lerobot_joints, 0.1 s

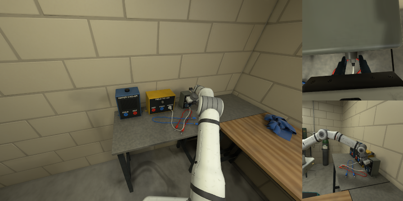R joints 16 54 55 14 54 -40, 816 -175 916, 34 10 -93, 29 -96 0, 34. Torso joints 436. Base. Camera 13 153 1488, 84 3 -54, 4 -100 0
{"j1.pos": 16.3, "j2.pos": 54.0, "j3.pos": 55.2, "j4.pos": 14.0, "j5.pos": 53.9, "j6.pos": -39.7, "grip.pos": 31, "t1.pos": 435.8, "forward.pos": 0.0, "left.pos": 0.0, "turn_left.pos": 0.0}

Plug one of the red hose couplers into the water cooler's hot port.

{"j1.pos": 17.3, "j2.pos": 52.2, "j3.pos": 56.3, "j4.pos": 17.1, "j5.pos": 56.9, "j6.pos": -50.9, "grip.pos": 31, "t1.pos": 435.9, "forward.pos": 0.3, "left.pos": 0.0, "turn_left.pos": 0.0}
